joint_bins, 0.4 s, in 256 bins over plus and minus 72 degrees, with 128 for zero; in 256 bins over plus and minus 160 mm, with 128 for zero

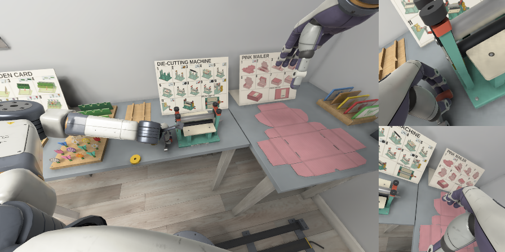R joints 123 42 -80 109 -90 98 -113, 480 -137 405, 0 0 -100, 100 0 0, 96, tips 15 -12 123, 21 106 124, 4 106 125, -13 107 122, -28 104 102. L joints 83 58 -105 128 33 -74 111, 489 206 25, 8 -17 -98, -92 -40 0, 11, tips 16 -35 123, 24 -61 124, 7 -62 125, -10 -40 58, -21 -40 53. Torso joints 628. Base. Camera 128 18 540, 67 16 -72, 23 -97 0

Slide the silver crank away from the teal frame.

128 128 128 128 128 128 128 255 128 128 128 128 128 128 128 128 128 128 128 128 128 128 128 126 129 127 127 126 130 128 0 128 128 128 128 128 128 128 128 128 127 127 128 128 128 128 128 128 128 128
